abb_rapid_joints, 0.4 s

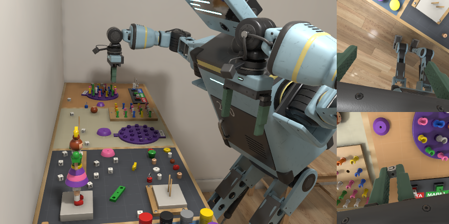R joints 106 109 -74 93 95 -92 -4, 285 -685 129, 1 0 -100, -19 -98 -1, 13. L joints 156 60 -88 132 126 -102 76, 321 244 280, 0 0 -100, 0 -100 0, 110. Torso joints 366. Base. Camera 876 809 576, -49 -80 -35, -86 50 8
T_ROB_R: MoveAbsJ [105.8,108.9,-74.5,93.0,95.0,-91.6,-4.0], vmax, fine, tool0;
T_ROB_R: g_MoveTo 12.9;
T_ROB_L: MoveAbsJ [155.8,60.5,-88.0,132.3,125.9,-101.6,76.0], vmax, fine, tool0;
T_ROB_L: g_MoveTo 110.0;
Set_torso [366.1];
Set_base [0.0,0.0,0.0];

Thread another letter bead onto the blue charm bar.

T_ROB_R: MoveAbsJ [105.0,115.5,-76.1,83.8,96.4,-90.8,-16.9], vmax, fine, tool0;
T_ROB_R: g_MoveTo 6.9;
T_ROB_L: MoveAbsJ [156.0,60.4,-87.9,132.2,126.1,-101.8,76.0], vmax, fine, tool0;
Set_torso [364.8];
